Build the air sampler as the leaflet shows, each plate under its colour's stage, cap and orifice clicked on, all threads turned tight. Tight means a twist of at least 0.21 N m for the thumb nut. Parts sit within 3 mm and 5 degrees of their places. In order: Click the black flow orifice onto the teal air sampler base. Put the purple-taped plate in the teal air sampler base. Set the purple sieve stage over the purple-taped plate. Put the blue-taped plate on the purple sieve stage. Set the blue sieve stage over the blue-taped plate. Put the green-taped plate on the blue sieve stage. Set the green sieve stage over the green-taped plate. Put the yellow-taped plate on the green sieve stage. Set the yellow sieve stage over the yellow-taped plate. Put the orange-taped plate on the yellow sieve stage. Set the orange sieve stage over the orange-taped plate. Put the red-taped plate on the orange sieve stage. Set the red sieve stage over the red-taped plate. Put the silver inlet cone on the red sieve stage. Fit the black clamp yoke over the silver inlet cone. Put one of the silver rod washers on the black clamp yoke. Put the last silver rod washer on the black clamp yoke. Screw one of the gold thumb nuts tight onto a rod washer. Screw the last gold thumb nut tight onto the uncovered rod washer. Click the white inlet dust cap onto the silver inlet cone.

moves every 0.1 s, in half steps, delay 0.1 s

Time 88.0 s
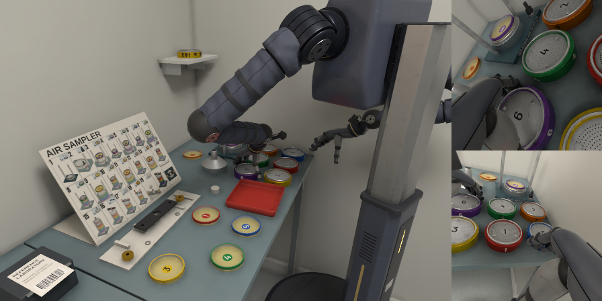C524 R597622523464592487441488580096t515488623i521606624m504606625r487607622l472604602e690554466 L523640519501600496542496409096t515524617i521384618m504379616r487385617l472390598e485563439

Lt500496502r500505503
Lt500496502r500499500l500507504
Lt500497502
Lt500497502
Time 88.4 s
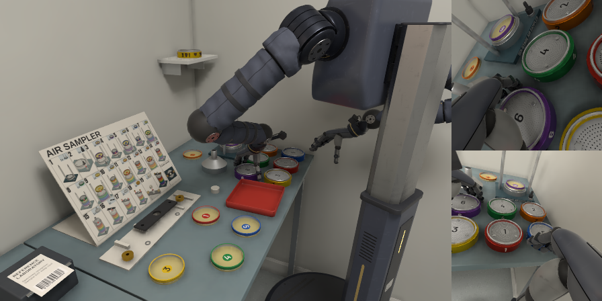C524 R597622523464592487441488580096t515488623i521606624m504606625r487607622l472604602e690554466 L523640519501600496542496409096t515520619i521382617m504379616r487386618l472398603e485563439

Lr500499499l500499500
Lt500494503
hold
Lt500495503l500502501
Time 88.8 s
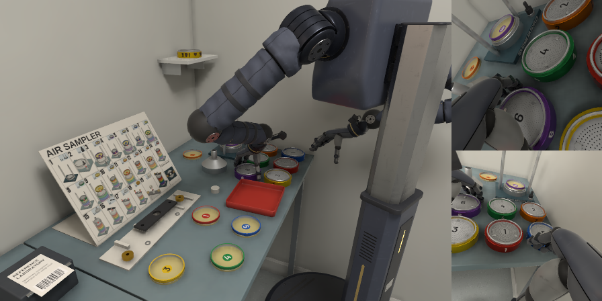C524 R597622523464592487441488580096t515488623i521606624m504606625r487607622l472604602e690554466 L523640519501600496542496409096t515515622i521382617m504379616r487386617l472397603e485563439

Lt500495502l500503502
Lt500495502l500501501
Lt500494502
Lt500495501l500503502
Lt500492502i500507503m500503501r500501500l500492495
